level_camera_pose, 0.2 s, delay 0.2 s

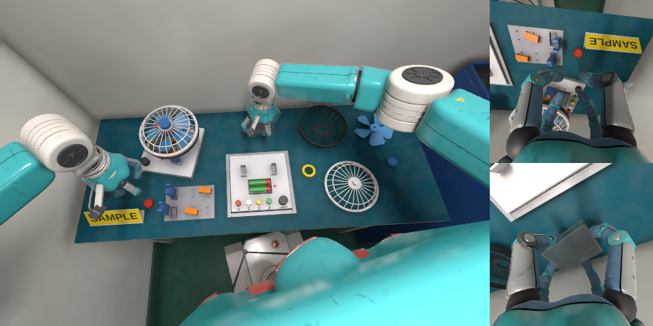R 39 626 385, 0 100 4, -39 -4 92, 46, tips 0 -29 121, 42 0 123, 0 30 121, -42 0 123. L -289 513 157, 0 100 0, -60 0 -80, 35, tips 0 25 123, 24 0 124, 0 -24 123, -24 0 124. Base. Camera 694, -2 93 38, 100 2 0
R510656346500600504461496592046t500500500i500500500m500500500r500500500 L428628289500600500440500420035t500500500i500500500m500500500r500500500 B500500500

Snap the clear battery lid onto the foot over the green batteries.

R509654337500600502417499556031t500523489i451500475m500464478r549500475 Lt500500501
